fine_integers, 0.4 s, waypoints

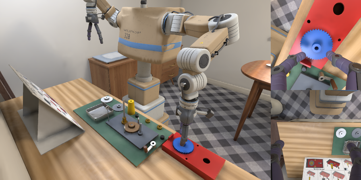R 288 -152 339, 0 0 -100, 0 100 0, 126, tips 0 -74 146, 0 74 147. L 356 551 73, 0 0 -100, 83 56 0, 41, tips 0 29 146, 0 -29 147. Base. Camera 801 765 522, -60 -65 -47, -73 68 0
28762,-15199,33857,-3,-31377,15,12610,0,-7441,14611,0,7367,14672,35553,55064,7301,14732,27737,-42,4112,0,2918,14604,0,-2854,14675,0,0,0

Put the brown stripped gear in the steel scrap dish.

28789,-15266,33842,-2,-31381,17,12610,0,-7436,14613,0,7360,14675,40460,40167,10609,14767,27759,-81,4109,0,2995,14593,0,-2909,14668,6,-4,1
